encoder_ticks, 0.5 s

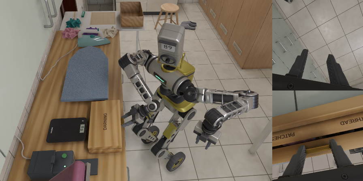R joints 122 -20 -115 90 -94 94 -44, 428 60 67, 67 -43 -61, 54 84 0, 50. L joints 41 122 -23 110 120 -101 21, 247 468 176, 0 0 -100, -26 97 0, 40. Torso joints 322. Base. Camera 888 737 1128, -45 -56 -70, -80 61 3
3440,1819,742,3074,974,3120,1547,50,2513,3433,1782,3302,3415,903,2285,40,322,0,0,2048

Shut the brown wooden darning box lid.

3432,1817,735,3073,969,3115,1552,47,2512,3433,1783,3302,3415,903,2286,40,322,0,0,2048
